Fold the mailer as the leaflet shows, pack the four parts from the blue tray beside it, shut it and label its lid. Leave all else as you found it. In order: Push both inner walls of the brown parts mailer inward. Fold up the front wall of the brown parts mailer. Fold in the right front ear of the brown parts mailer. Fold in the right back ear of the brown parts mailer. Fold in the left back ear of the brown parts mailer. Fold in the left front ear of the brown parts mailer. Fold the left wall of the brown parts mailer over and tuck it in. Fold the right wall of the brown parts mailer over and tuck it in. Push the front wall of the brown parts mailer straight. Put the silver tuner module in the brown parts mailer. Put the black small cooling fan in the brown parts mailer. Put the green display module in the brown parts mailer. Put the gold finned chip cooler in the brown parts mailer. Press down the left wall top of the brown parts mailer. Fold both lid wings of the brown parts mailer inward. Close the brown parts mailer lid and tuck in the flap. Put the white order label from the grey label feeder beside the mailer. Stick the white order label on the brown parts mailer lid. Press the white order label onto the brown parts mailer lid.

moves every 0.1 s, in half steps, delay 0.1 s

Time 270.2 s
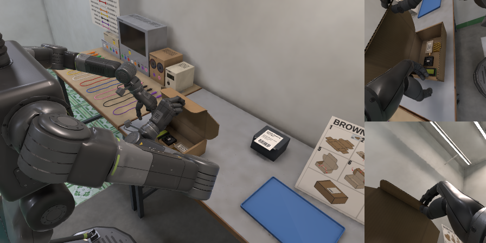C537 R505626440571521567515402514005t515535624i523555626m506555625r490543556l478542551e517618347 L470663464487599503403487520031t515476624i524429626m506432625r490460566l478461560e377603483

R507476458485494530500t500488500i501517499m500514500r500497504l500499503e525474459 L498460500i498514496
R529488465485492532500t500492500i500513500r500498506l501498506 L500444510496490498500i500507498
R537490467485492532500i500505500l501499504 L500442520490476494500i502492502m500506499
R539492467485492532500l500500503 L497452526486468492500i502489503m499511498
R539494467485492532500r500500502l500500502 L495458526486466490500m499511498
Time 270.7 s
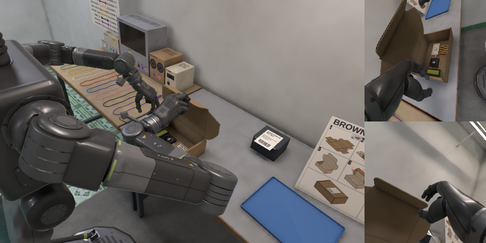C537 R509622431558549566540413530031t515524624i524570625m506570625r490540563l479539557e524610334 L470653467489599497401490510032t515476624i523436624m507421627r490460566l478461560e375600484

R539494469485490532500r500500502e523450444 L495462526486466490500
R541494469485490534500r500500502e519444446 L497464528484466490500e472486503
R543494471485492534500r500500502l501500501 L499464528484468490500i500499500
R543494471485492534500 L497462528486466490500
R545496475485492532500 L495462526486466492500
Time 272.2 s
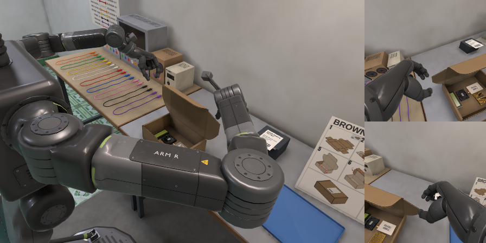C537 R546622425477590537574492567031t515524624i524570625m506570625r490540566l479539559e532577309 L477624494530589466426500433031t515476624i524430625m506430626r490460566l478461560e364593485

R518500504 L530492513
hold
hold
hold
hold
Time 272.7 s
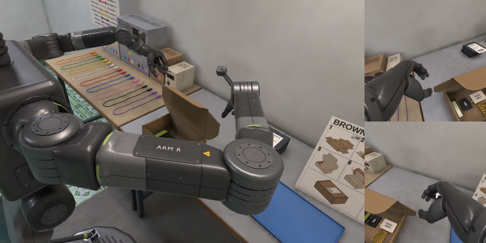C537 R550622426469589533573500568031t515524624i524570625m506570625r490540566l479539559e532575313 L483623497531589467427500432031t515476624i524430625m506430626r490460566l478461560e372594486

R502504498
R500506498 L498500494
hold
R498500496
hold
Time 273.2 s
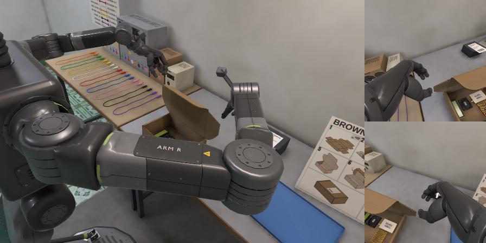C537 R550623427469589533573500568031t515524624i524570625m506570625r490540566l479539559e532576314 L483623497531589467427500432031t515476624i524430625m506430626r490460566l478461560e372594486

hold
R494516502 L506516490e508502500
R486532506 L512532482502500500500
R480542508502502500500 L514540480502502500500
R482542508502502498500 L514538480
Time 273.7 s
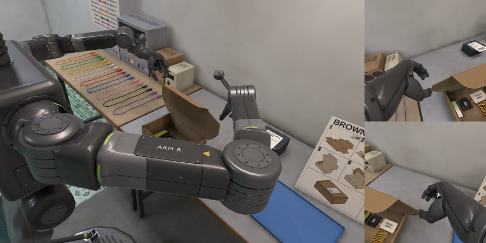C537 R548627428469589533573500568031t515524624i524570625m506570625r490540566l479539559e532577315 L485627496531589467427500432031t515476624i524430625m506430626r490460566l478461560e373594485

R482540508e503512530 L514538480
R482540508 L514540478502500498500
R482538508502502500500 L512540480
R482538506 L512538482502502498500
R488524504 L508522488
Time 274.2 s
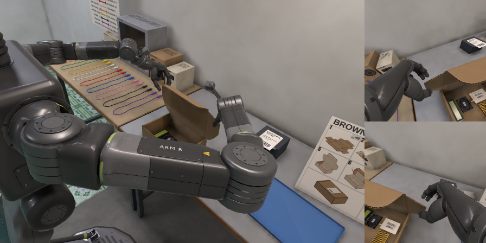C537 R544638431470589535574499567031t515524624i524570625m506570625r490540566l479539559e533581318 L488638492531589468426502433031t515476624i524430625m506430626r490460566l478461560e375599484

R496508500 L502508492500500500500
hold
R500500496500500498500
hold
hold
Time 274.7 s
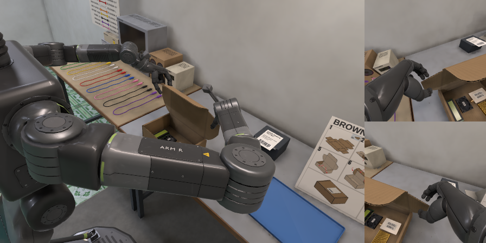C537 R543640432471589535574498567031t515524624i524570625m506570625r490540566l479539559e532583319 L489640491532589467426502433031t515476624i524430625m506430626r490460566l478461560e376601483

hold
hold
R498496496
L498496494
hold
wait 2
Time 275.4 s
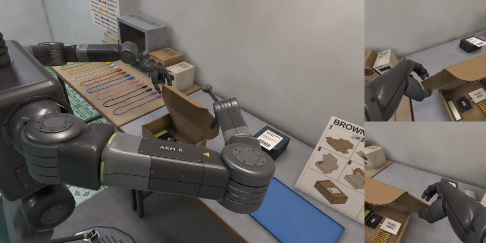C537 R543639432471589535574498567031t515524624i524570625m506570625r490540566l479539559e532582319 L488640491532589468426502433031t515476624i524430625m506430626r490460566l478461560e375601483

Rt500504500i500496500m501496500 Lt500495500i500504500m500506500
hold
Ri500496500m500496500 Li500504500m500506500
Rt500503500i500496500m500495500 Lt500496500i500504500m500506500
Ri500496500 Lt500496500i500504500m500506500
Rt499503500i500496500m500495500 Lt500496500i500505500m500506500
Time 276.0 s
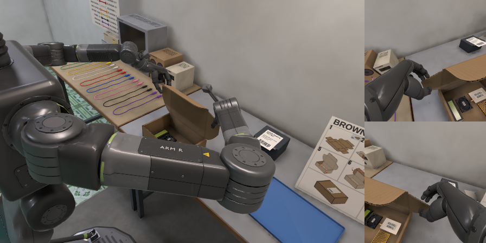C537 R543640432471589535574498567022t516528624i524565625m506565625r490540566l479539559e532582319 L488640491532589467426502433020t515471624i524435625m506437626r490460566l478461560e375601483

Rt499503500i500496500m500495500 Lt500496500i500505500m500506499
Ri500496500m500495500 Lt500496500i500505500m500506499
Rt500503500i500495500m500495500 Lt500496500i500505500m500505500
Rt500503500i500495500m500495500 Lt500496500i500505500m500505500
Rt500503500i500495500m500495500 Lt500496500i500505500
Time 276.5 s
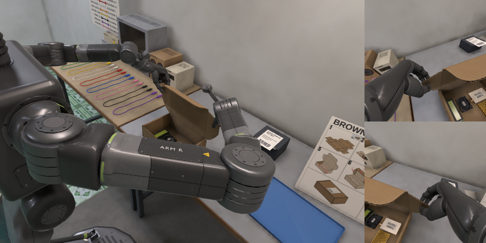C537 R543640432471589535574498567010t515533624i524558625m506556625r490540566l479539559e533582318 L488640491532589467426502433004t515464624i524443625m506446626r490460566l478461560e375601483

Rt500503500i500495500m500495500 Lt500495500i500505500m500499500
Rt500504500i500495500 Lt501492498i499503499m500504498r500500499
Rt500504500 Lt502478490i497509495m499512493r500500497l501500498
Rt501506498i499497498m499497498 Lt505466481i496516491m498519489
Rt502521492i497490495m499489494r500500498l500500498 Lt505463478i496518490m498520487r500500497l501499497
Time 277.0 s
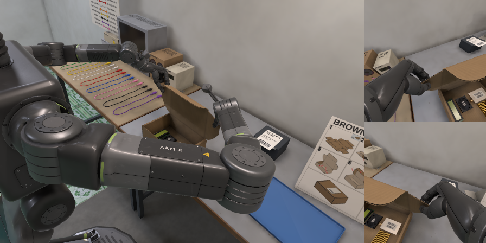C537 R543639432471589535574498567001t515536624i524552626m507552626r490540566l479539559e533582318 L488640491532589467426502433000t515460624i523447625m506448625r490460564l479461559e376601483

Rt505533482i495484491m498483489r500500497 Li496518491m498521487r500500497
Rt505536479i495482490m498482488l501500497 Ll501500498
Rt505536480i494482491m497481489r500500497 Lr500500497l500500498
Rm497481488r500500497l501501498 Ll500500498
Ri495481491m498481488l500500498
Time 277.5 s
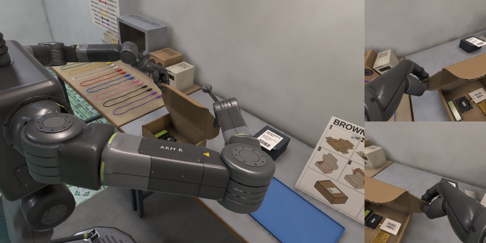C537 R543640432471589535574498567000t515539623i524550624m506550625r490540563l479539556e532582319 L489640490532589468426502433000t516460623i524448625m506448625r490460561l479460555e376601483

Ri494482491r500500497l500500498 Lr500499497l500499498
hold
Rr500501497l500501498
Lr500499499l500499498
R496498494498508504500 L496498494498492502500
R490500490496520508500r500501498l500501498 L492498488492480506500
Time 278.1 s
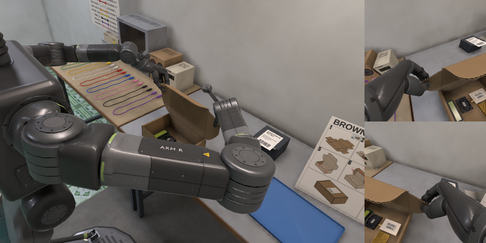C537 R543640432471589535575498567000t515538623i524550625m506550625r490541558l479541553e532582319 L488640491532589468426502433000t516460623i523448625m506448625r490459557l478459552e375601483

R486500486494530512500 L488498484490470508500r500499499
R484498486494536512500 L488498482488466508500
R484498486494536512500r500502499 L490498480488464508500
R484500488494534514500e503496526 L490498480488464508500
R482500490494534514500 L492500480488464506500e514504498
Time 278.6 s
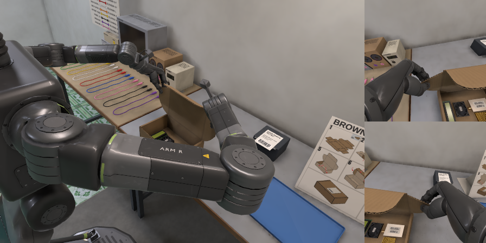C537 R540639429473588538588508546000t514538623i523549625m506550625r490542556l478541551e532584319 L486639488534588468445492417000t515460623i523449624m506448625r490458556l478458551e376602483

R480500492496536514500 L494500478486464504500i496515492r499499499e516502498
R478500494498536514500 L496500476486464504500
R478502496500534514500i495485492m498479487 L497500472486466502500
R476502498500534516500 L499502472486466502500i494513493m498522486
R474502501500534516500 L499502472484466502500
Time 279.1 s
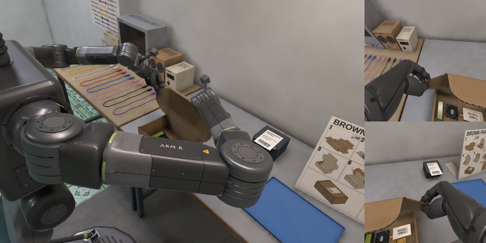C537 R536639427476587544597519516000t513538623i524548624m506551625r490543556l478541551e533583322 L484639485541587471474481405000t514460624i526450624m506448625r489457556l478458551e379603483

R474502503502534516500 L501502470484466500500
R474504507504534514500 L503504470486466498500t507462478m498520488
R474504507504534514500t508537479 L505504472486466496500
R474504507504534514500 L505504470486466496500
R476504506506534514500 L507504470486466496500e526512491
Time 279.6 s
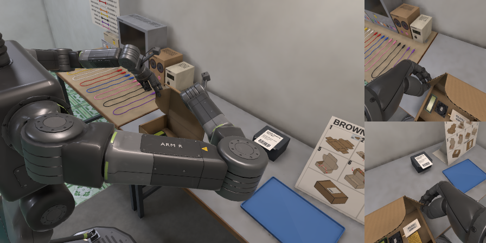C537 R531639428482583553593531483000t514537624i525548624m506550624r490543556l478541551e532586329 L484639480551583477508469405000t515462624i527451624m506449624r489457556l478458551e386607480

R476506508506536512500 L509504470488466496500
R476506510504536508500e493508554 L509506472492464496500
R476504512504536506500 L511504472494464496500
R476504512504536506500m498481488 L513504472494464496500
R476504514506536506500 L513504472494464496500
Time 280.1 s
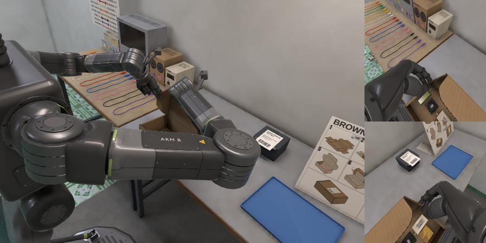C537 R528639429495581558583535457000t514536624i524548624m506551624r490543556l478541551e531587336 L485639476557581489535464413000t515462624i527451624m506448624r489457556l478458551e393609478

R478504514506536506500 L513504472494464496500
R478502516506536504500e477544556 L515502474494464496500t507460477i493513493
R482502514504528504500e473562547 L514502478496472496500
R486502506504514506500e481546526 L510502484
Re490520512
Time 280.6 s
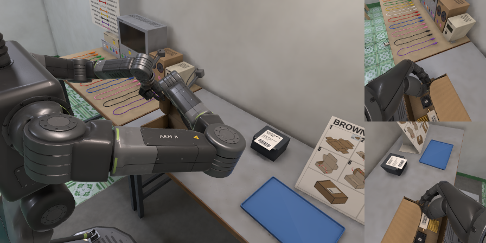C537 R525640432514581557565536433000t514537624i525548624m507552624r490543556l478541551e527595348 L487640472558581508560464429000t514462624i520449624m506447625r489457556l478458551e404613472

Lt509460477i501513494m498522487
hold
R488506498510496498500e490532498 L500506486500502490500
R478518486520494486500e476578481 L488516476510502478500
R468526477528496477500e461608467 L477526468519504470500
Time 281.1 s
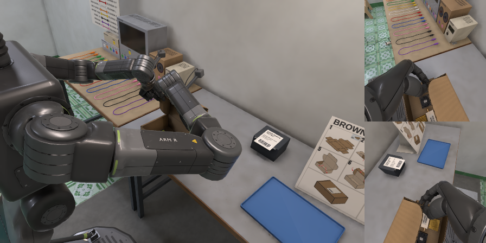C537 R524640432517579559564537433000t514536624i525548624m507552624r490543556l478541551e524604346 L487640472560579511561464429000t514462624i518449623m506447625r489457556l478458551e402615472

R465532475531496475500t508539478m497479488e453610461 L475530467523504468500e440546491
R468536479531496473500e449602459 L479534468523504468500e438562477
R472538481531496473500e443594455 L481536470521504466500e433572463
R474540483531496473500e437590453 L483538472521506468500e429572457
R476542485531496473500e427586450 L483540472523506468500t508460477e429568451
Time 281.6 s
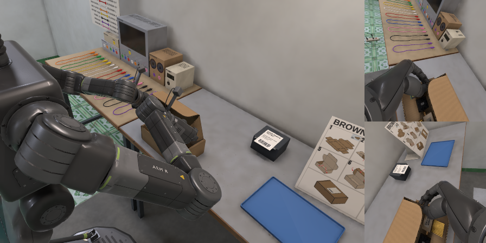C537 R518646426533559574573534441000t514536624i525548624m507552625r490543556l478541551e515624336 L481646467576559526552467421000t514462624i518449623m506447625r489457556l478458551e392626467

R476544486529496473500e415586446 L485542472525504467500e429564447
R478544488529494471500e397584442 L487542474523506466500e425566430
R480546488531494471500e373584439 L490542476523506466500e416576400
R480546490531494471500e333584441 L492542476525506465500e413582356
R482538490524494478500t509539478e339562461 L492534478519506476500e429562361
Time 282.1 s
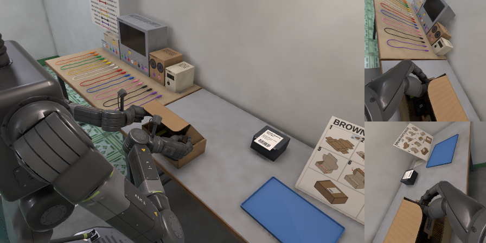C537 R514654423544529585581528448000t514536624i525548624m507552625r490543556l478541551e492645321 L477654463588530537544474414000t514462624i517449624m506447625r489457556l478458551e376644449

R486526492e402532482 L494522484510508488500e458530419
Lt507460477i502514494m498523486
R498506504
L508500492498506498500
hold
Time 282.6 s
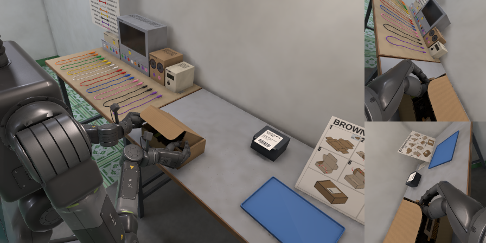C537 R513658421546516587584524451000t514537624i525548624m507552625r490543556l478541551e471654315 L475658462591517539542478412000t514462624i517449624m506447625r489457556l478458551e367653430

hold
Rt507531486i495489495m498483491
Rt502511496i498496498m499494497
Rt500499500i501500500m501500500e486502506
Rt501499500i502501500m501501500 Lt506460477i502515493m498524485
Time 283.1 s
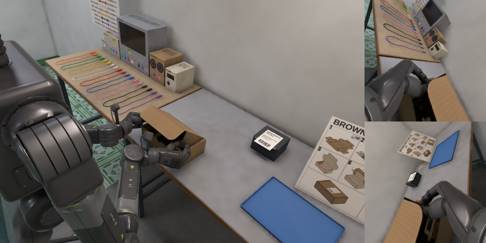C537 R513658422546515587584524451000t514536624i523549625m506552625r490543556l478541551e471654315 L475658462590517539542478412000t514462624i517449624m506447625r489457556l478458551e368653430

Rt500499500i501502500m500503501
Rt500499499i500502499m500503500 Li501513494
R498504500500498500500t500495500i501508500m500508500r500499501l500499501 Li499509496
Rt500491500i500514499m500514499r500499502l500499502
Rt500494501i500516500m500514500r500498506l501498507
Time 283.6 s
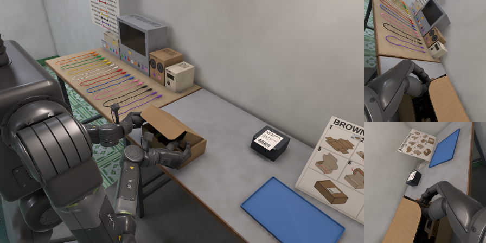C537 R512659422545515588584525453011t514531624i526556625m507559625r490543556l478541551e469654314 L476658461591517539542478412000t514462624i522449624m506447625r489457556l478458551e368653430

Rt501498501i498510501m499511500r500499504
Ri498503501m499502500r500497504l501499506 Li499508497m498525484
Ri499498501m499497501r500499505l500500507e492504512
R498500498e482506510
R486496486m500497500r499501504l500501505e464508499 L502502492i499506497
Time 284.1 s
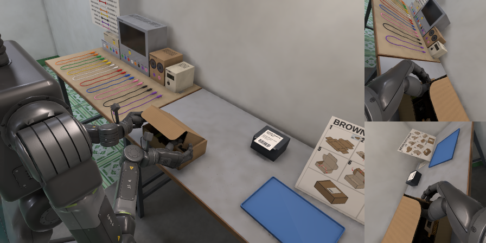C537 R512659422545515588584525452025t515527625i524567626m506568626r491540565l479539562e468654314 L476658461591517539542478412000t514462624i523450624m506447625r489457556l478458551e368653430

R471492473l500501503e448506485
R461488463r500500501e438504477
R463486461m500497500l501501502e441500475
R485484448e465494463
R509482436498498500500l500500499e481488450
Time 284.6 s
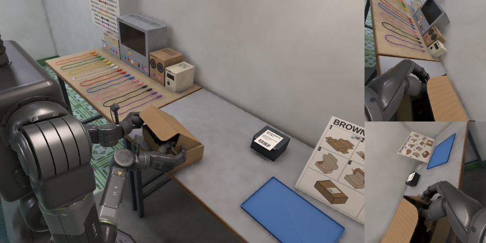C537 R505656414544516588585525453024t515527625i524566626m506566626r490540567l479540565e456655308 L476658461591516537540478411000t514460624i524449624m506447625r489457556l478458551e367653430

R525478435492492498500l500500497e497484444
R529472445484486498500m500501500e521482450 Lt508462477i498505498
R525468461478480496500t502511498l500500498
R515468476474476497500t503517498l500500498
R506472492474474497500t501504499
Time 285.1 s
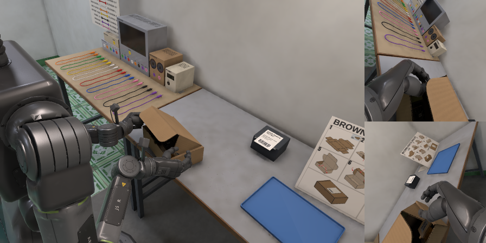C537 R509650402534526590590518461025t515527625i524566626m506566626r490540567l479540562e459650294 L476658460592517536539478411000t513461624i523450624m506448625r489457556l478458551e367652430

R506474496474474499500
R506474496474474499500l500499499
R506474496474474499500t500499501
R506474496472474499500 Lt509461477
R506472496472474497500t500499500e582470510
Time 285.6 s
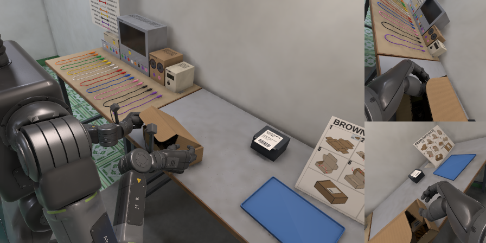C537 R510644402514547587597509479023t515528625i524566626m506566626r490540567l478539560e476644289 L476658460592517536539478411000t513461623i523450624m506448625r489457556l478458551e367652430

R506472496474474497500e580466512
R506474496474474499500
R504474496474474499500
R504474496472474499500
R504474496472474499500
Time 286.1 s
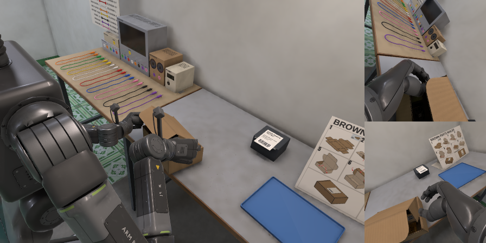C537 R511638401497566575600504500024t515527624i524566626m506566626r490540567l478539560e495635290 L476658461592517536539478411000t513461624i523450624m506448625r489457556l478458551e367652430

R506476498476476498500
R504484498484484498500
R502494496
Lt510460476
hold
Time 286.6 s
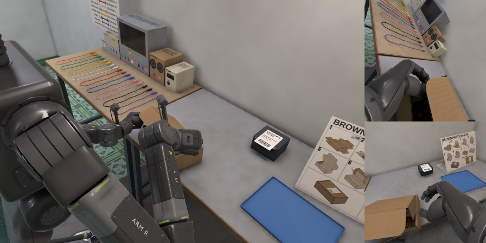C537 R511634401488577563599504513024t515527624i524566626m506566626r490540567l478539560e505628294 L476658461592517536539478411000t513461624i523450624m506448625r489457556l478458551e367652430

R498500500500498500500t500498500i500503500m500503500
R490496516490490500500t500492500i500508500m500508500
R483494532480482498500t500487500i499513500m500513500
R479490542476476498500t500483500i499516500m500516500
R477490544474474499500t500482500i500517500m500517500
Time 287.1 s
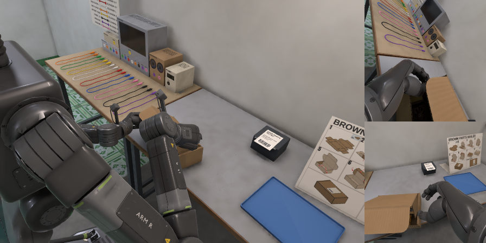C537 R508634405484582555598505521044t515518624i524576626m506576626r490540567l478539560e508629300 L476658461592517536540478411000t514461624i523450624m506448625r489457556l478458551e367652430

R475490543474474499500t500487500i500512500m500512500
R475490543474474497500
R477490542474476497500e524478600
R477490544474476499500
R477492544474476499500 Lm498525483
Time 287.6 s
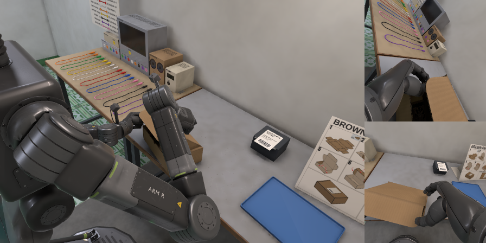C537 R502632416476593529591510541074t515502624i524591626m506591626r490540567l478539560e515626324 L476658461592517537540478411000t514461624i523450624m506448625r489457556l478458551e367652430

R477494546474474499500e516462592
R481494552474474499500e520446590
R489498558476476498500e518438586
R497504566476476496500e508440586
R505510572476476496500e494448588
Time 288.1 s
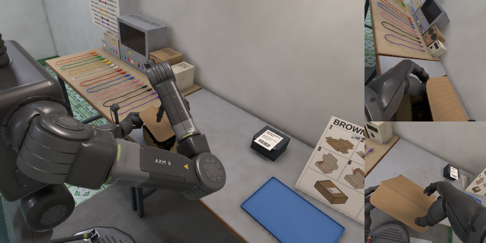C537 R497631431475597498579521558074t515502624i524591626m506591626r490540567l478539560e519612350 L476658461592517536540478411000t514461624i523450624m506448625r489457556l478458551e367652430

R510512578476476498500
R510512576478476498500
R507508546486484498500
R502502516
hold
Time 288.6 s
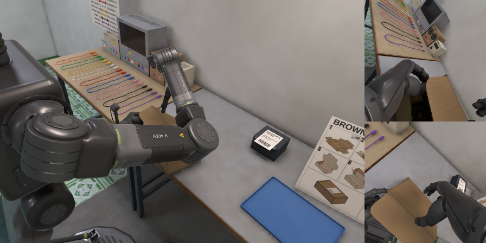C537 R499634445478595478569531566074t515502624i524591626m506591626r490540567l478539560e516604365 L476658461592517536539478411000t514461624i523450624m506448625r489457556l478458551e367652430

Lt510460476m498525482
R498502494500504500500t500503500i500499500m500498500
R492504484498514502500t500505500i500497500m500496500
R483510470498526504500t500504500e500502500
R481514462496530506500t500503500i500500499m500499499e508496492
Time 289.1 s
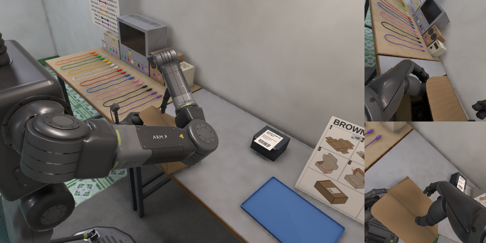C537 R498634443476595480573531561068t515505624i523589626m506588626r490540567l478539560e515605365 L476658461592517536539478411000t514461624i523450624m506448625r489457556l478458551e367652430

R483520464496526506500t500511500i500496500m500495499r500500498l501500498e510492492
R483524474498518504500t500501500i501500500m500499500r500500499l501500500e506492496
R486526482498510502500t500498500i500499500e500498500
R488526488m500502500r500500501l500500501
R492526492
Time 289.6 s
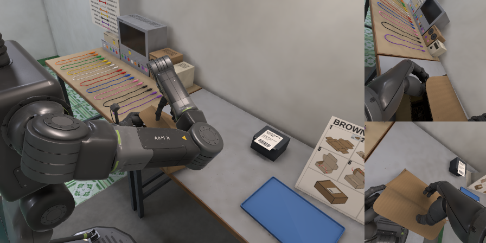C537 R494640437470594482581535547063t515508625i524587625m506586625r490540566l479539559e518604361 L476658461592517536539478411000t514461624i523450624m506448625r489457556l478458551e367652430

R496516494
hold
hold
hold
R494502494504504496500t500501500i500499500 Lt511460476
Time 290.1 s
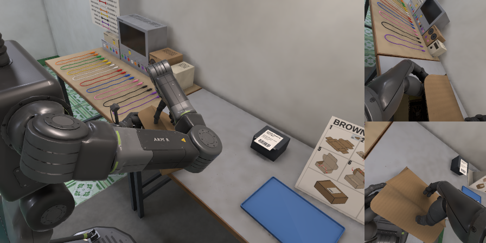C537 R493643437470594482581535547065t515507625i524587625m506587625r490540566l479539560e518606360 L476658461592517536539478411000t514461624i523449624m506448625r489457556l478458551e367652430

R486504492506508492500t500505500i500497500m500497500r500500499l500500499
R482506492506510490500t500501500i500498500m500498500r499500500l501500500e494500512
R484504494506508490500t500504500i500498500m500498500r500500499l500500499e496494514
R490504496t501499500i500501500m500501500r500500501l500500501e496494512
R496502496502502498500
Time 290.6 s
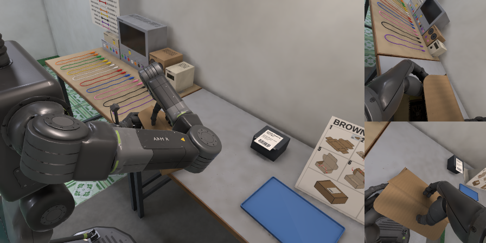C537 R490644436475596488586527543060t514510624i523585625m506585625r490540566l479539559e517607361 L476659461592517536539478411000t514461624i523449624m506448625r489457556l478458551e367653430

Rt501498500i500501500
hold
Rt500499500r500500499 Lt508469484i499505498m499520487
Rm500499501l500500499 Lt503489496i500502499m500507496
Lt500501500i500499500m500499500e498502492
Lt500501500i500499500m500499500
Lt500501500i500498500m499499500
Lt501502500i500497500m500499500
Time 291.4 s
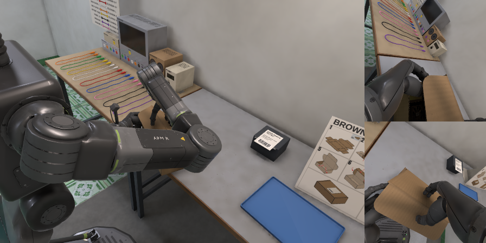C537 R490644436476596489586527543063t515508624i524585625m506585626r490540566l478539559e517606361 L476659461592517536540477411001t514463624i524448624m506445626r489457555l478458551e366653429

Lt501505499i500493500m500494499r500501502l500501501
Lt501510500i500489501m500488499
Lt500508500i500490501m500487499r500501506l501502505
Lt500505501i500493501r501501506l501501503
Rm500500499 Lm500499501r501501511l501501506
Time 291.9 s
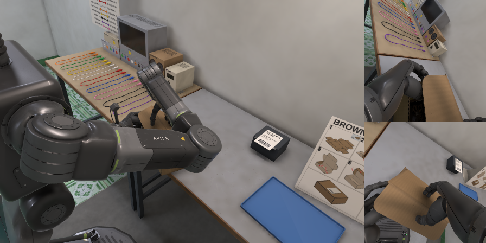C537 R490644436476596489586527543063t515508624i524585625m506585626r490540566l478539559e517606361 L476658460592517536539477411023t515472624i524436625m506432625r490459559l478460554e367653428

Lr500501510e498502496
L496502498m500503500r500500508l501501504e494504486
Rt500501500 L482496490r500499505l500500502e477504474
L464490483l500500501e461502465
L452486479r500499499e449500459
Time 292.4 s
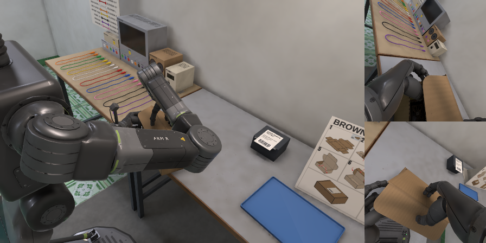C537 R490644436475596488586527543063t515508624i524585625m506585625r490540566l478539559e517606361 L475658460592517536539477411024t515473624i524434625m506433625r490460571l479461559e365654425

Rm500500501 L446486485r500500495e445498459
L444482515e443494463
L443478549502502500500r500500498e443488473
L453478561506508508500r500500499e448484501
L467480551510518518500e455480531
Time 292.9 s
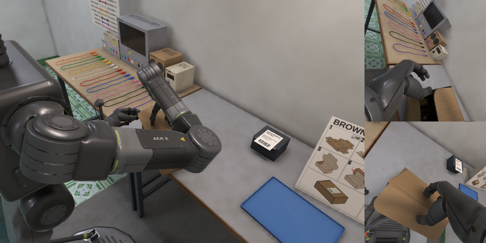C537 R490644436475596489586527543063t515508624i524586625m506586625r490540566l478539559e517606361 L461654462592517536539477411024t515473624i524434625m506434625r490459567l479461560e351653414

Rm500499500 L485484530514524524500
L496486518514526524500
L502488512514526524500
L504488510515526526500
L504488510515526526500
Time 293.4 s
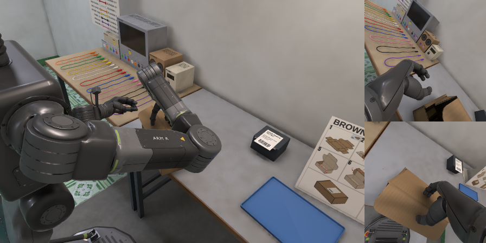C537 R490644436476596489586527543062t515508624i524586625m506585625r490540566l478539559e517606361 L457651471593531520523493403024t515473624i524434625m506434625r490459567l479461560e342647427

L504488510515526528500
L504490510515526528500e488448588
L504488510515526526500e490442586
L504488510515528526500
L504488510515528526500
